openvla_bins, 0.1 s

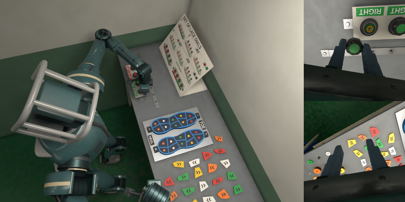R 7 362 765, -3 45 89, -4 -89 45, 44. L -42 -62 1245, -2 45 90, -3 -90 44, 30. Base. Camera 1156, 3 -46 -89

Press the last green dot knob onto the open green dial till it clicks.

128 128 128 128 128 128 102 126 123 131 128 128 128 41 128 128 128
